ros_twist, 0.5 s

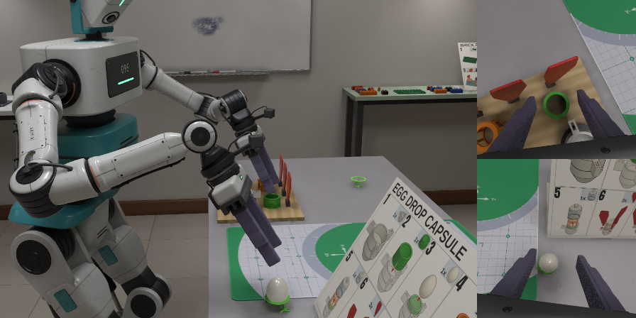R 589 -384 130, 53 1 -85, 9 -99 5, 68. L 518 122 78, 42 0 -91, 0 -100 0, 70. Base. Camera 715 -1294 589, -20 94 -29, 98 20 -1

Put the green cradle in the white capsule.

right_twist: {linear: {x: 0.023, y: 0.009, z: -0.024}, angular: {x: 0.12, y: 0.20, z: -0.60}}
right_gripper: {position: 0.068}
left_twist: {linear: {x: 0.001, y: 0.000, z: -0.001}, angular: {x: 0.01, y: 0.00, z: 0.01}}
left_gripper: {position: 0.070}
cmd_vel: {linear: {x: 0.000, y: 0.000}, angular: {z: 0.000}}
